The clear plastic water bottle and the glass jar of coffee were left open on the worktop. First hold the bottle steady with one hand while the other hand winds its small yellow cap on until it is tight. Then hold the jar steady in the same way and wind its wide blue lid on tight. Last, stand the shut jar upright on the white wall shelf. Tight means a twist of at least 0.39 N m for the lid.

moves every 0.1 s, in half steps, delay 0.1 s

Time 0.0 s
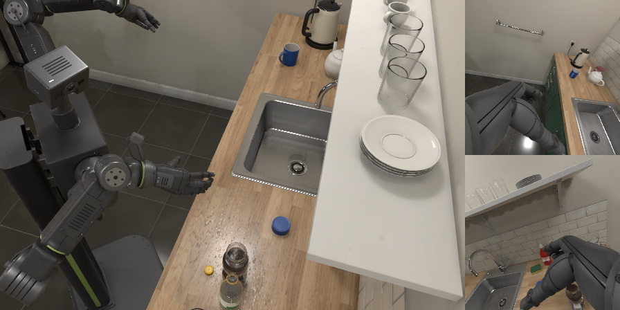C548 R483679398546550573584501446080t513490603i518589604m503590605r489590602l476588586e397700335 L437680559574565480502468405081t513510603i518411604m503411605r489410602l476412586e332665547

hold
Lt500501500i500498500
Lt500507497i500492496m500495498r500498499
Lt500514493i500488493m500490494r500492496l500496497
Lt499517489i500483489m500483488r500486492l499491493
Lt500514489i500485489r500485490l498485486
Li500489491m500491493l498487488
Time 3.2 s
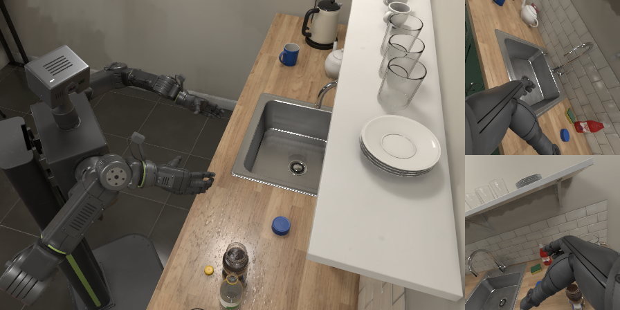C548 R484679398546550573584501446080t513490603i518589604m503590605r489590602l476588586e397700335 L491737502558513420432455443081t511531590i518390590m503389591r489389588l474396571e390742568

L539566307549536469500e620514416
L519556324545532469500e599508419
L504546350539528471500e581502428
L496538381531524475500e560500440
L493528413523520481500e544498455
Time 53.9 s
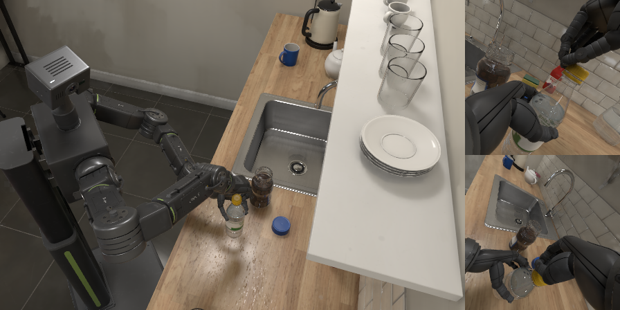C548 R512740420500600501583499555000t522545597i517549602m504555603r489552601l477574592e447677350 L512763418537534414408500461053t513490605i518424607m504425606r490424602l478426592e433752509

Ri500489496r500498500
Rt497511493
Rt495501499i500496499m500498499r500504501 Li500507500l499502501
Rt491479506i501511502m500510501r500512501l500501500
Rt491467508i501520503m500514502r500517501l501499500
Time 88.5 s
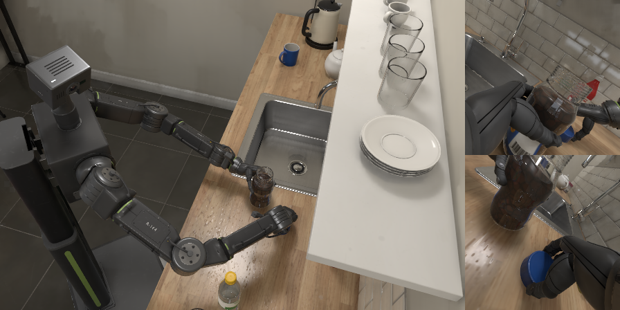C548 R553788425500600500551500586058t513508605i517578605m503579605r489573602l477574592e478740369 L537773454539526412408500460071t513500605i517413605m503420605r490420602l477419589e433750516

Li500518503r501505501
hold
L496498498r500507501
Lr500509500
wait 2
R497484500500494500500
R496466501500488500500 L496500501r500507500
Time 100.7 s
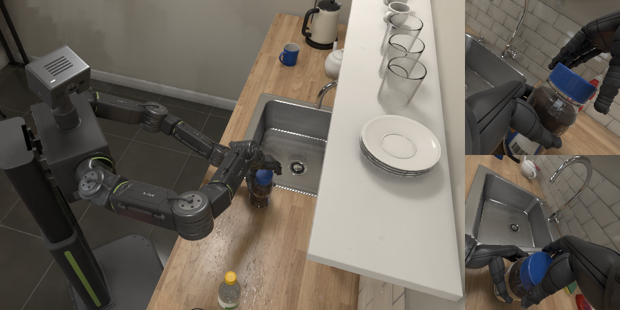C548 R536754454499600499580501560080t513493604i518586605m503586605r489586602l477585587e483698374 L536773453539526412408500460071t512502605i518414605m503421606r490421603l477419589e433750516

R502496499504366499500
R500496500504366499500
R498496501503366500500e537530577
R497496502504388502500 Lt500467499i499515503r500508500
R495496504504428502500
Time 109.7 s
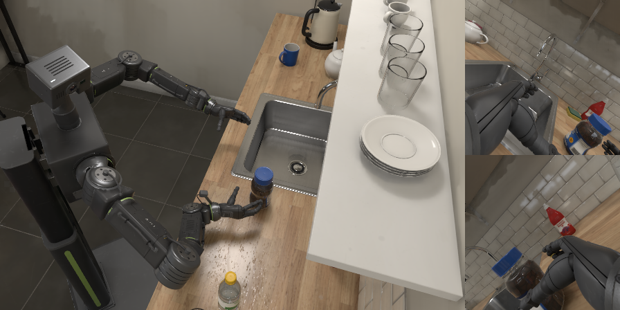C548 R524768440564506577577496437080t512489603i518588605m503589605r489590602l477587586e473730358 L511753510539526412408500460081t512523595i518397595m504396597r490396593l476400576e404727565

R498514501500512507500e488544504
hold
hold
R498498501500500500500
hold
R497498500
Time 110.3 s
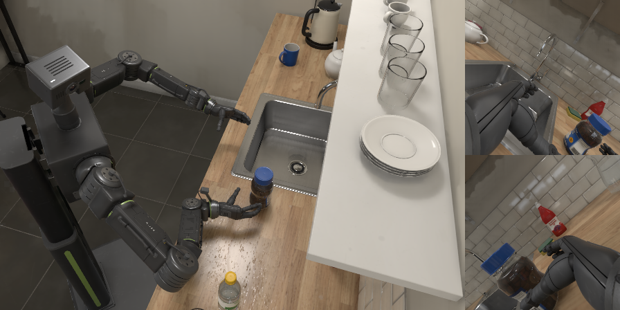C548 R524771440569509572572500431080t512489603i518588605m503589605r489590602l477587586e471738359 L511753510539526412408500460081t512523595i518397595m504396597r490396593l476400576e404727565

Rt500498500i500504499m500501500
Rt500492497i500511495m500506497r500503499l499502499
Rt499486492i500519489m500513492r500508495l499505497
Rt500483489i500516489m500515490r500516489l498512490
Rt500487489i500510491m500514489r500517488l498514488
Rt500493493i500505494m500510492l498513487
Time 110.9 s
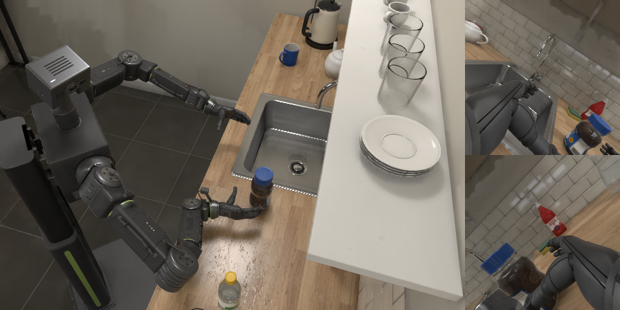C548 R524770440569509572573500431080t512476596i518605595m503601598r489599597l476592583e471738359 L511753510539526412408500460081t512523595i518397595m504396597r490396593l476400576e404727565

Rr500506495
Rt501499498
Rt501501501i500499501m500499502r501498501l501499501
R501500504t500503502m500499501
R507502510t500501501i500500501r500499501l501499501
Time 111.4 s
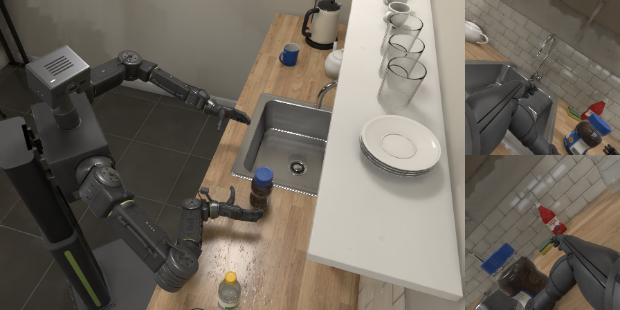C548 R524770440569509572573500431080t513469589i518609590m503611591r489610588l474605571e471738359 L511753510539526412408500460081t512523595i518397595m504396597r490396593l476400576e404727565

R516506518t500503503i500498502m500497502r500496503l501498502e505522516
R522510526t500505504i500497502r500495504l501497503e505530521
R527512530t500499500i500498502m500499501r500499501l500501499e502538523
R528510531t500502502i500495504m500495504r500496503l501498502e503536525
R526506528i500495504r500495504l501498503e502532523
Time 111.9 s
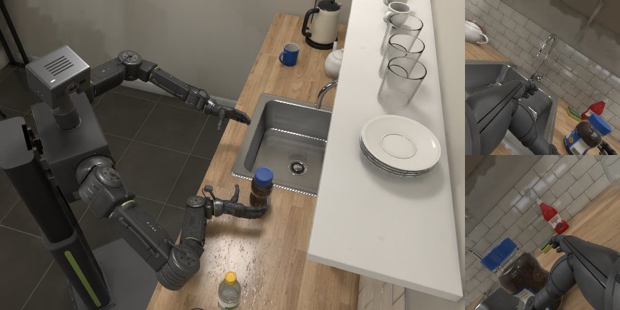C548 R528772444568509572573500431080t513474593i518606593m503607593r490605592l475602574e472742362 L511753510539526412408500460081t512523595i518397595m504396597r490396593l476400576e404727565

R521502525t500504503i500494504m500495504l501496504e504526522
R518500524t500504503i500494504m500495504r500495503l501497503e504522519
R517498522t500504503i500495504m500495504r500495503l500496504e504522519
R518500521t500505503i500495503m500494503e503522520
R517498520t500502501m500496502l500496504e502520519
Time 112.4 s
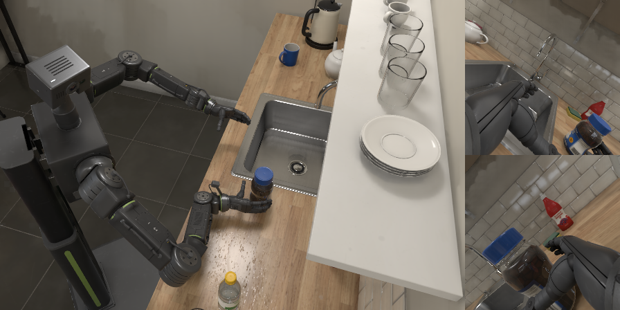C548 R533773450568509572573500431080t513478597i518598599m503600600r490598597l476598578e473747366 L511753510539526412408500460081t512523595i518397595m504396597r490396593l476400576e404727565

R515498516t500502501e500518517
R510498513t500503501e500516513
R506498508t500506503i500496502m500498501e500514510
R501498504t500499499i500501500m500499500
Rt500501500i501500500
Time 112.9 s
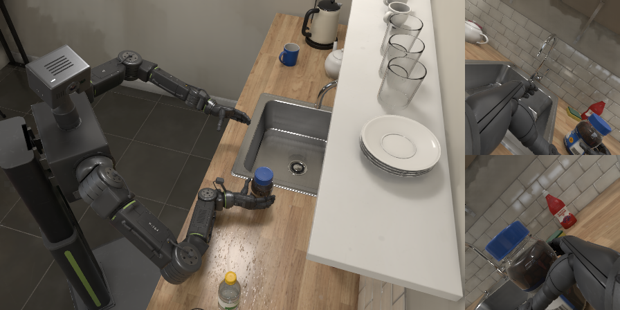C548 R537773453569509572573500431080t513483600i518594601m503596602r490596599l476594582e473751369 L511753510539526412408500460081t512523595i518397595m504396597r490396593l476400576e404727565

Rt500499500i500499501m500499501r500499501l500496503
Rt500506504i500493504m500493504r500493503l500491506
Rt500509505i500488504m500489503r500488503l500488507
Rt500512504i500488503m500488502r500488502l501490505
Rt500513502i500502499m500489500r500490501l501491504
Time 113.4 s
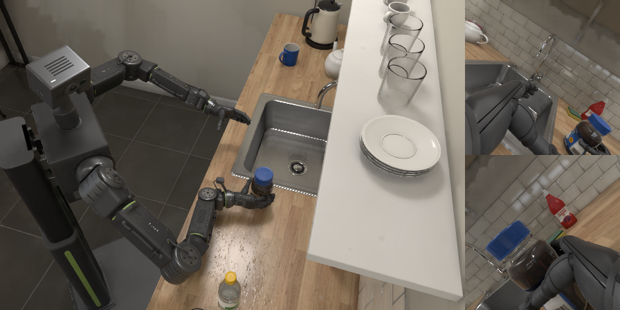C548 R537773453569509572573500431080t513487602i518589604m503589605r490589601l476585587e473751369 L511753510539526412408500460081t512523595i518397595m504396597r490396593l476400576e404727565

Rt500507502i500497501m501500500l500498501
Rt500520504i500488502m500499500
Rt500534504i499476503m500494501r500496501
Rt501540500i499475502m500491500r500494501l500497501
Rm500492500r500493500l500496501
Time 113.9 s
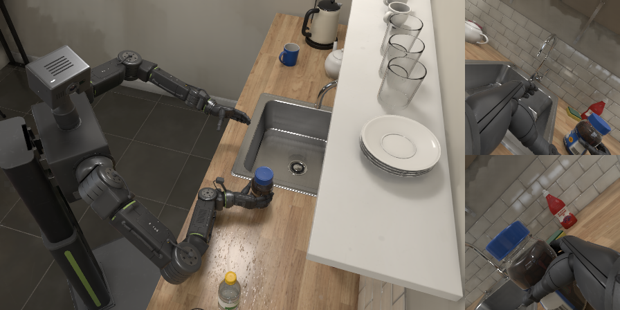C548 R536773453569509572573500431073t512497605i518584605m503581605r490581602l477581589e473751369 L511753510539526412408500460081t512523595i518397595m504396597r490396593l476400576e404727565

Rt501536498i500474500m500490499l500496502
Rl500495502
Rr500493500
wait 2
R498484501501502502500e498504501
R498464501501504502500e494508499
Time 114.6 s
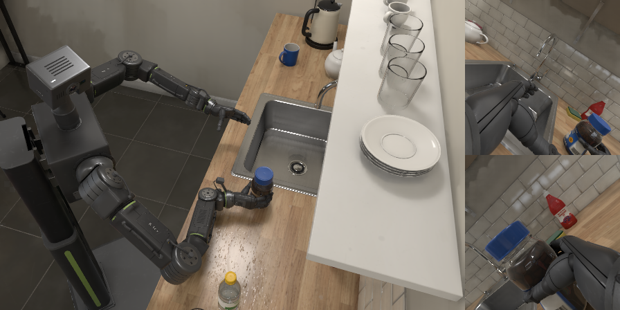C548 R537773453569509572573499431069t512499605i517581605m503579605r490579602l477579590e473751369 L511753510539526412408500460081t512523595i518397595m504396597r490396593l476400576e404727565

R499432498500508500500e490510497
R498404491502510499500e488512497
R501378484500514497500e489514498
R503364478502514499500e492514503
R507356472500516497500e497518512
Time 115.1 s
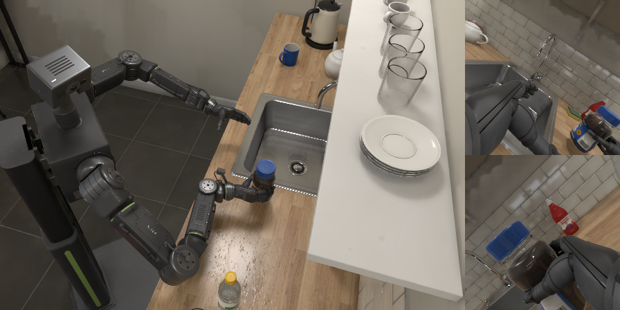C548 R537760452572509568569500427069t512498605i517581605m503579605r490578602l476579590e471753368 L511753510539526412408500460081t512523595i518397595m504396597r490396593l476400576e404727565

R507352470500514497500e499528528
R509350471500514497500e490574570
R507348470500516497500e478616635
R507354462502516499500e473628705
R504360452502518499500e477596751
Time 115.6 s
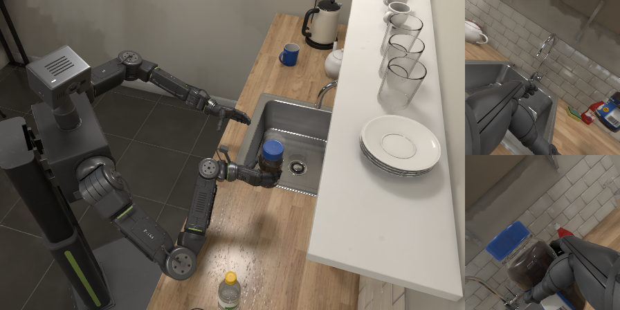C548 R540730446579509561561500421069t512498605i517581605m503579605r490578602l476579590e469763377 L511753510539526412408500460081t512523595i518397595m504396597r490396593l476400576e404727565

R498370440502518499500i501477501m501492500r500493500l499497501e485544765
R489376428500518497500e495488758
R481384417500516497500e504438736
R476388408502516499500e512396710
R474390405502516499500e519362680
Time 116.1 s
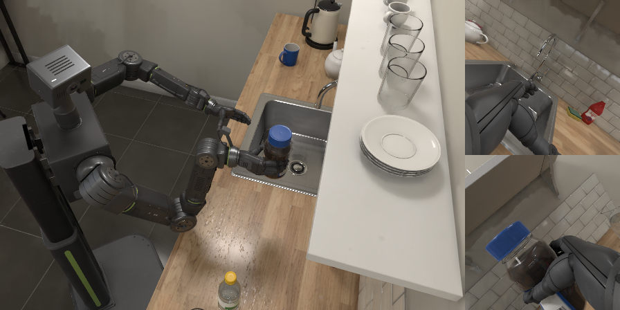C548 R540703433585509552552499415069t512498605i517581605m503579606r489578602l476578591e466771427 L511753511539526412408500460081t512523595i518397595m504396597r490396593l476400576e404727565

R472390406500516500500e524336647
R472390406500516500500e527324610
R472388406500514500500e528318574
R471386404502514499500e527320540
R470384403500516497500e524328512
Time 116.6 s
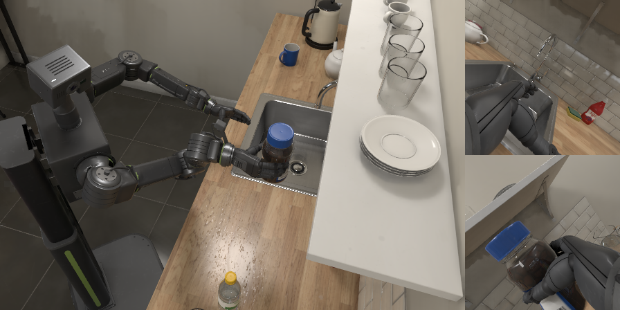C548 R536682412590510543543500410069t512498605i517581605m503578606r489578602l476578591e472739456 L511753511539526412408500460081t512523595i518397595m504396597r490396593l476400576e404727566

R469384401500516497500e522340489
R471382400499516498500e521356472
R471382400499516498500e520366453
R471382400499516498500e517378442
R469384398500516497500t501535499l500498501e513386433
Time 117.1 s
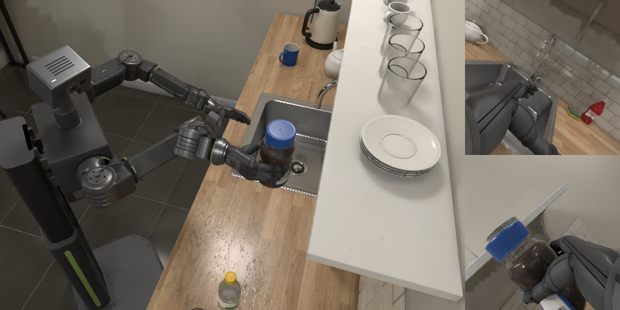C548 R531659392593510535535500406069t512498605i517581605m503578606r489578602l476578591e477706454 L511753511539526412408500460081t512523595i518397595m504396597r490396593l476400576e404727566

R469382398500516497500e508394427
R468382399500516497500e495392426
R468384399500516497500e477386432
R466384401500516497500e469392428
R470384403500516497500e472406419
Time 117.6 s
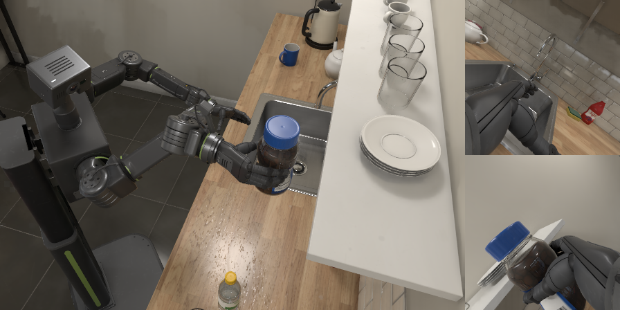C548 R527637371596510525525500403069t512498605i517581605m503579606r489578602l476579590e478682439 L511753510539526412408500460081t512523595i518397595m504396597r490396593l476400576e404727565

R482386409499516498500e478426409
R502396416500516497500
R538414430499516496500
R567436443499516496500
R592460456498516497500
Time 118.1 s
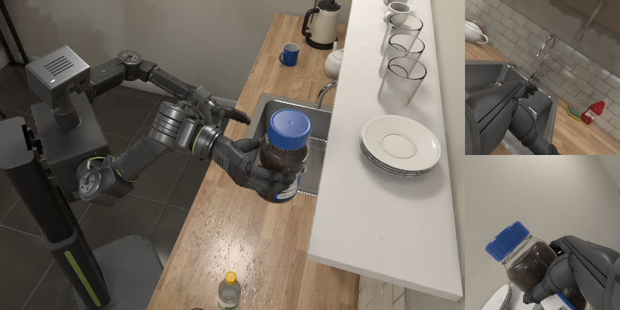C548 R527617352598510516516500401069t512498605i517581605m503579606r489578602l476579590e473666421 L511753510539526412408500460081t512523595i518397595m504396597r490396593l476400576e404727565

R605480464500514497500
R608492467500514497500
R606498469499514496500
R589504472499514496500
R571512478
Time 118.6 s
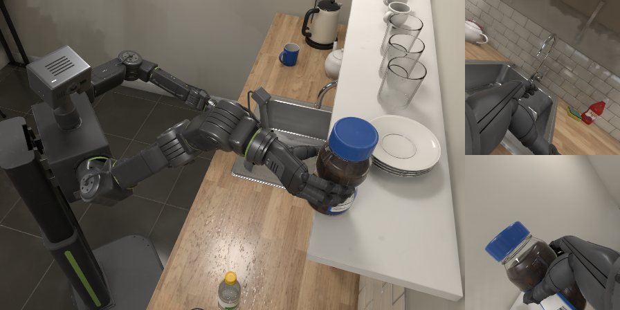C548 R550613343599510506506500400069t512498605i517581605m503579606r489578602l476579590e474666403 L512753510539526412408500460081t512523595i518397595m504396597r490396593l476400576e404727565

R545518487500506497500
R522524493499504498500
R504522499
R497518502
R494510505
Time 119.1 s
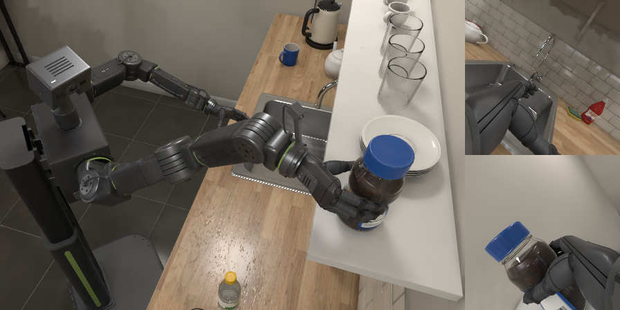C548 R561618340600510502502500400069t512498605i517581605m503579606r489578602l476579590e474668395 L511753510539526412408500460081t512523595i518397595m504396597r490396593l476400576e404727566

hold
hold
Rt500534499i500477500m499493500r499493501l498498501
hold
R497502500
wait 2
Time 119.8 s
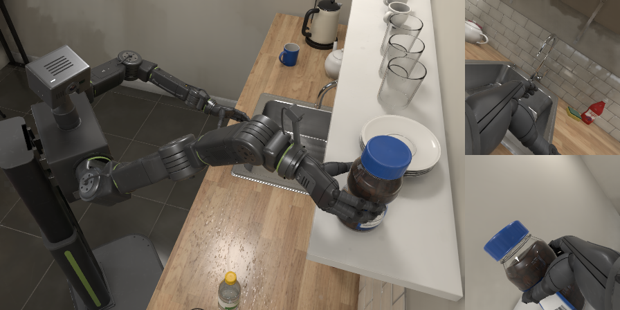C548 R560619340600509501501499400069t514498605i519580605m503578606r490578603l477579590e476670397 L511753510539526412408500460081t512523595i518397595m504396597r490396593l476400576e404727565

Rt499517501i500489501m500496500r499497500l499499500
Rt501500500i500500501m501500500r500499500l501500500
Rt500499500i500501500m500501500r500501500l500501500
Rt499499500i500501500m500502500r500502500l499502499
Rt499500500i500501500m499503500r500503500l499503499
Rt499500500i500502500m500503500r500503500
Rt499493497i499509498m500511499r500511499l499509496
R496500501t499485492i499515493m500516495r500515496l499513492
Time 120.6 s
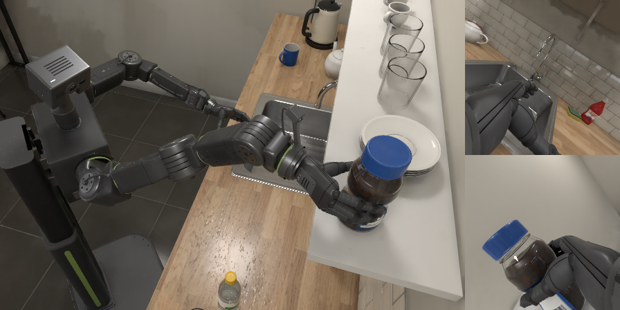C548 R560619340600509501501500400078t514493604i519585605m503582606r490582603l477581589e476670397 L511753510539526412408500460081t512523595i518397595m504396597r490396593l476400576e404727565

Rt498485493i499513494m500514495
Rt499493496r499508496
Rt501500500
Rt500502501m500501499l500503498
R490496500t500499500i500506496m500502498r500503498l500503497
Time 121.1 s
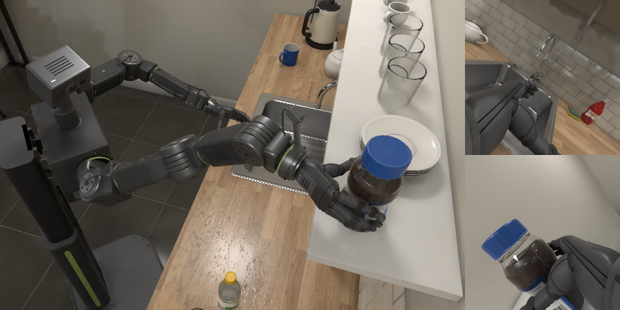C548 R560619340600509501501500400080t513481599i518597601m503598601r489598598l477592583e476670397 L511753510539526412408500460081t512523595i518397595m504396597r490396593l476400576e404727565

R480496500i500506496l500503497
R466494501t498497498i500506496m500503498r500504497l500504497
R448492501i500505496r500502498
R434492502t498498498i500505496m500503498r500502498l499505496
R424492502t501498498i500505495r500502499l499504497
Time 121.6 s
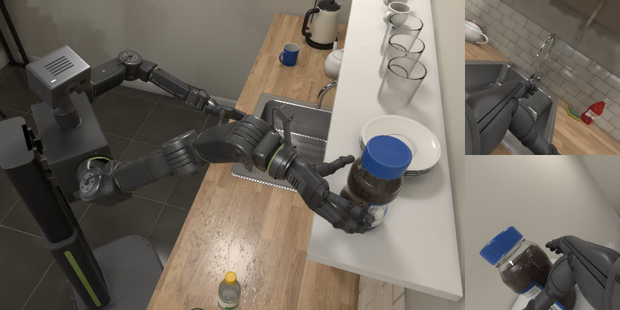C548 R554618340600509501501500400080t511478597i518601599m503602598r489602594l477597579e477670403 L511753510539526412408500460081t512523595i518397595m504396597r490396593l476400576e404727565

R417492502i500505496l499503497
R411492501t502499499
R406494500i500499500
R400496499
R406496500
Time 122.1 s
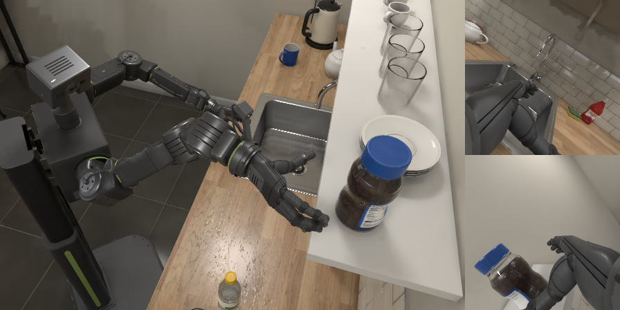C548 R538617340600509501501500400080t512476595i518604596m503603597r489604594l476598577e477669410 L511753510539526412408500460081t512523595i518397595m504396597r490396593l476400576e404727565

R423498500
R444498499
hold
hold
hold
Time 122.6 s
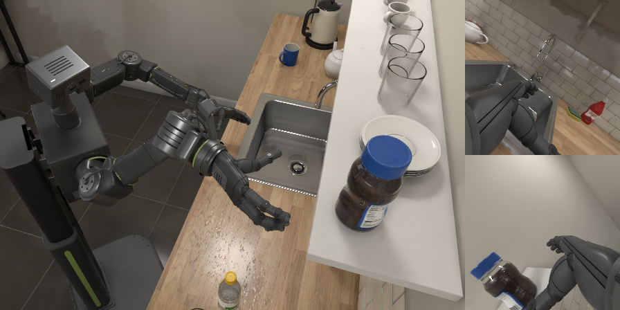C548 R525617340600509501501500400080t512476595i518603596m503603597r489604594l476598577e475667415 L511753510539526412408500460081t512523595i518397595m504396597r490396593l476400576e404727565

hold
hold
hold
hold
hold
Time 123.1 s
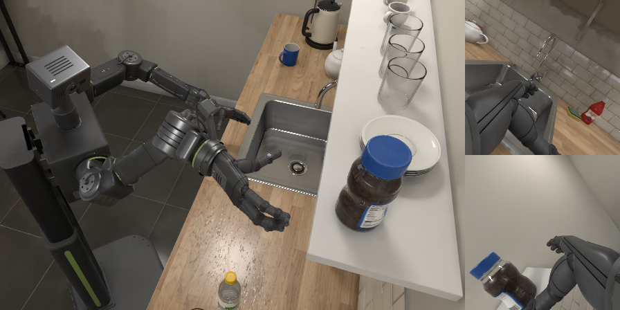C548 R525617340600509501501500400080t512476595i518603596m503603597r489604594l476598577e475667415 L511753510539526412408500460081t512523595i518397595m504396597r490396593l476400576e404727565

hold
hold
hold
hold
hold
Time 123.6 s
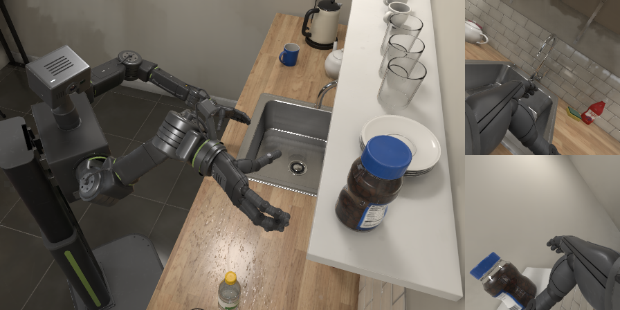C548 R525617340600509501501500400080t512476595i518603596m503603597r489604594l476598577e475667415 L511753510539526412408500460081t512523595i518397595m504396597r490396593l476400576e404727565

done
